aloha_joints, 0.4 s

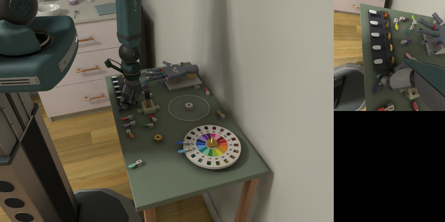R joints -45 67 119 -7 -10, 259 211 813, -35 -49 -80, 46 65 -60, 0, tips 46 48 118, 21 47 121, 6 33 82. Torso joints 824. Base. Camera 393 -664 1517, 2 77 -64, 100 -4 -2
[-0.783, 1.175, 2.079, -0.114, -0.169, 0.00, 0.046, 0.048, 0.118, 0.021, 0.047, 0.121, 0.006, 0.033, 0.082, 0.824, 0.000, 0.000, 0.000]

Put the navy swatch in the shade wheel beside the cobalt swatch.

[-0.785, 1.116, 2.123, -0.099, -0.167, 0.00, 0.044, 0.050, 0.117, 0.021, 0.046, 0.121, 0.006, 0.033, 0.082, 0.824, 0.000, 0.000, 0.000]
